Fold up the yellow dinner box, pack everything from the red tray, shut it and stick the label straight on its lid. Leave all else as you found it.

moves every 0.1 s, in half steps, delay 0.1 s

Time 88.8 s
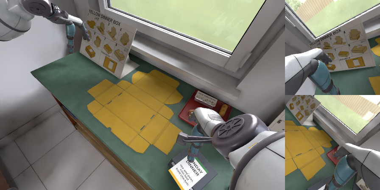C549 R545609300499600500529501596119t521486652i530630654m506630655e502481198 L420597420500600500471500404119t522514652i530370654m506370654e306585375

hold
R500500517504500499500 L523496492504512496500
R501500541510502496500 L555488479507534490500
R503502559514502494500 L579484472511548486500
R501502566517502494500 L585482472513550484500e516514499
R501504566517502494500 L584484471511552483500e516514499
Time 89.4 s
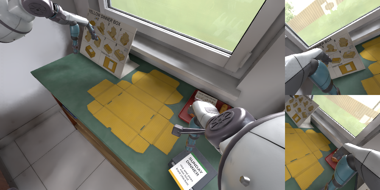C549 R545609311502600508530491595119t521486652i530630654m506630655e506483203 L434594415509599506446509417119t522514652i530370654m506370654e309588375

R503502565518502493500 L585482469511552483500e521518499
R503500565518502493500 L584482471511552480500e525522497
R503502565518502496500 L585482472511552480500e531520497
R503502565518502496500 L585486472513552482500
R503504565518502493500 L585494472511552483500
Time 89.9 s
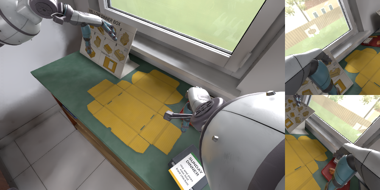C549 R546610329507597523530476592119t521486652i530630654m506630655e512489210 L457590407526596508416527452119t522514652i530370654m506370654e317591375

R503502565518502493500e532538521 L581520473510550482500
R500502565517500494500e535542519 L574558478509546483500
R501502564517502494500e532542521 L565588480509540486500
R501502561517502494500e530538524 L558598485507534487500
R500504545513502496500e523532517 L540580489504524490500
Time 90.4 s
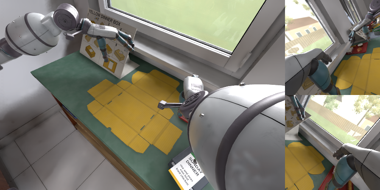C549 R547610345512593535530463588119t521486652i530630654m506630655e519496216 L475602401538592504409539487119t522514652i530370654m506370654e326600372

R500500525508500497500e514520509 L521544493503512494500
L506514497
hold
hold
hold
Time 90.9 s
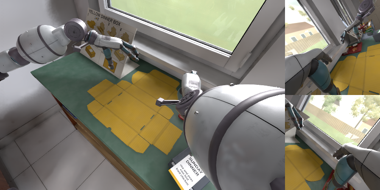C549 R547610350514591540530458586119t521486652i530630654m506630655e522500219 L479610400542591502409542495119t522514652i530370654m506370654e330608369

hold
hold
R500500500
Re507514487
Re514526477
R501502499e516530473
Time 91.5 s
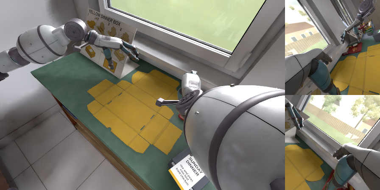C549 R547610350514591540530458586119t521486652i530630654m506630655e523503216 L479610400542591502409542495119t522514652i530370654m506370654e330608369

Re514530475
Re514530475
Re514530477
R500500500e514530477
Re513530479
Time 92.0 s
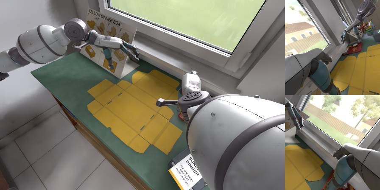C549 R547610350514591540530458586119t521486652i530630654m506630655e526509211 L479610400542591502409542495119t522514652i530370654m506370654e330608369

Re511532480
R500500500e511534480
Re511532480
Re511532480
Re510532479
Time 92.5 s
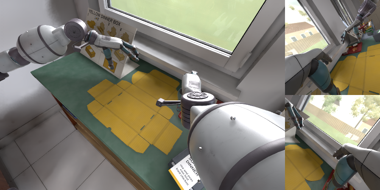C549 R547610350514591540529457586119t521486652i530630654m506630655e530518205 L479610400542591502409542495119t522514652i530370654m506370654e330608369

R500502500e511538480
Re510536479
R501502499499502501500e510540482
Re510542482
Re510544482
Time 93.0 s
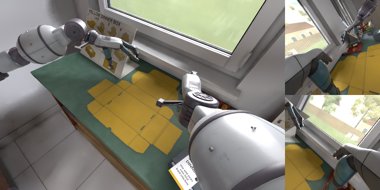C549 R547610350514591540530458586119t521486652i530630654m506630655e532528200 L479610400542591502409542495119t522514652i530370654m506370654e330608369

Re510546482
Re509546483
Re509548483
Re507548484
R497500500e506544486
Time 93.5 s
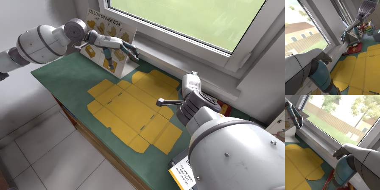C549 R547610350514591540530458585119t521486652i530630654m506630655e534540195 L479610400542591502409542495119t522514652i530370654m506370654e330608369

R497502500e506544489
Re506546489
Re504542493
Re503536494
Re501528493
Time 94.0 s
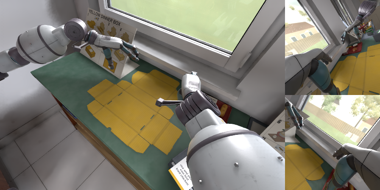C549 R547610350514590540530457585119t521486652i530630654m506630655e536551193 L479610400542591502409542495119t522514652i530370654m506370654e330608369

Re501526496
Re501526496
hold
R500502500499498499500e501520499
Re501522499
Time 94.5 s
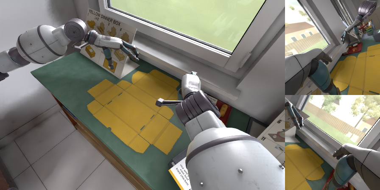C549 R547610350514590540530457585119t521486652i530630654m506630655e536556192 L479610400542591502409542495119t522514652i530370654m506370654e330608369

R499498501500500500500
Re501518499
hold
Re501516499
hold
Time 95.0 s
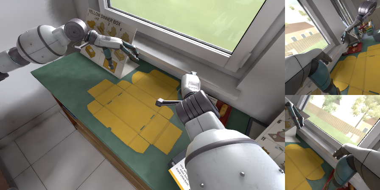C549 R547610350514591540530457585119t521486652i530630654m506630655e536561191 L479610400542591502409542495119t522514652i530370654m506370654e330608369

hold
hold
hold
Le504510496
Le520534483
L501500499500502500500e534556472
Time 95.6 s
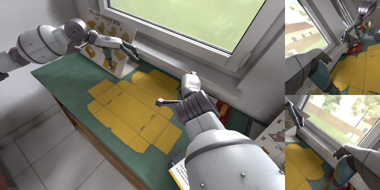C549 R547610350514591540530458585119t521486652i530630654m506630655e536561191 L479610400542591502409542495119t522514652i530370654m506370654e331611368

Le544566465
Le548564461
Le551560458
Le554554458
L500502500e557552455
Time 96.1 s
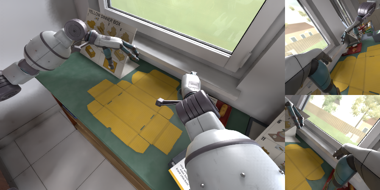C549 R547610350514591540530458585119t521486652i530630654m506630655e536561191 L479610400542591501410543496119t522514652i530370654m506370654e341624360

Le561546454
Le564542451
L500500500e567536448
Le568530447
Le558520456
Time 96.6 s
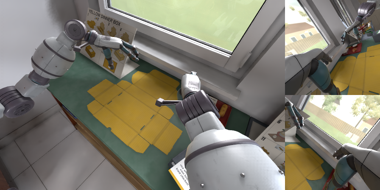C549 R547610350514591540530458585119t521486652i530630654m506630655e536561191 L479610400543590501410543496119t522514652i530370654m506370654e360637345

hold
hold
hold
hold
hold
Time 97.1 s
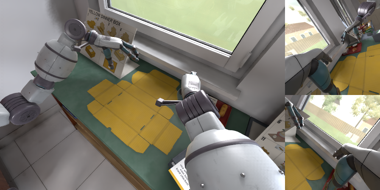C549 R547610350514591540530458585119t521486652i530630654m506630655e536561191 L479610400542591502409542496119t522514652i530370654m506370654e364638342

L500500500
R499500501 L499500501
R497500503 L497500503 B499499500
R496500504 L497500506 B499498500
R496500504 L496500504 B498497500
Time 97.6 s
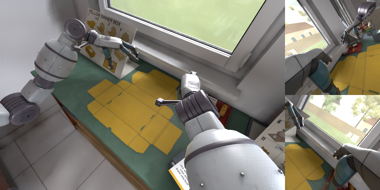C549 R547610350514591540530458586119t521486652i530630654m506630655e536561191 L479610400542591502409542496119t522514652i530370654m506370654e364638342

R496500507 L494500506 B498497500
R494500508 L493500507 B498496500
R493500510 L493500510 B497496499
R491500511 L491500511500498500500 B497495499
R490500510 L490500510 B496494499
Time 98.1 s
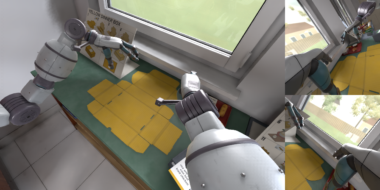C549 R547610350514591540530458585119t521486652i530630654m506630655e539562192 L479610400542591502409542496119t522514652i530370654m506370654e365638341

R489500511 L489500511 B496494500
R489502514 L490502513 B496493500
R487500516 L486500514 B496493500
R487500516 L487500516 B495492499
R487500516500498500500 L487500516 B494492499
